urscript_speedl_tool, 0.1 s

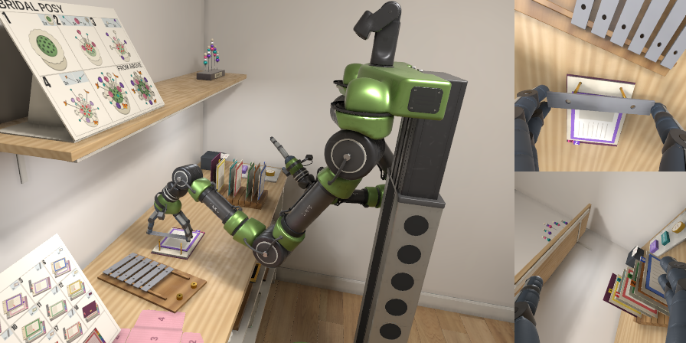R 123 474 1447, -43 -12 89, 44 84 33, 126, tips 0 -81 142, 12 79 144, -12 79 143. L -257 670 1111, 1 100 6, -99 0 16, 126, tips 0 73 145, 12 -70 146, -12 -70 147. Base. Camera 760, 2 36 93, 100 -6 0

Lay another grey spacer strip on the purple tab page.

speedl(in_tool([0.008, -0.001, 0.002, 0.00, 0.00, 0.00]), a=5) # right
rq_move(0) # right
set_thumb([0.000, 0.000, 0.000]) # right
set_index([0.000, 0.000, 0.000]) # right
set_middle([0.000, 0.000, 0.000]) # right
speedl(in_tool([0.000, 0.000, 0.000, 0.00, 0.00, 0.00]), a=5) # left
rq_move(30) # left
set_thumb([0.000, 0.000, 0.000]) # left
set_index([0.000, 0.000, 0.000]) # left
set_middle([0.000, 0.000, 0.000]) # left
set_base([0.000, 0.000, 0.00])
